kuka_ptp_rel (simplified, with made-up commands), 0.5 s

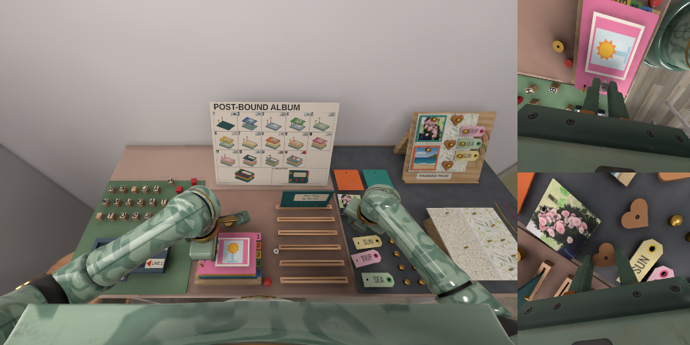R joints 5 30 -21 98 49 -101 95, 374 -319 811, 14 -14 -98, -65 -76 1, 35. L joints 19 26 -54 124 85 -141 29, 274 116 915, 1 1 -100, -100 0 -1, 14. Torso joints 445. Base. Head 0 54. Camera 107 0 1472, 58 0 -81, 0 -100 0

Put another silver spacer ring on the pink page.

R: PTP_REL {A1 -0.67, A2 -0.47, A3 0.10, A4 0.58, A5 -2.05, A6 0.51, A7 2.04}
R: GRIP(31.2)
L: PTP_REL {A1 -3.75, A2 6.58, A3 -0.24, A4 8.19, A5 -0.10, A6 0.88, A7 2.12}
L: GRIP(0.0)
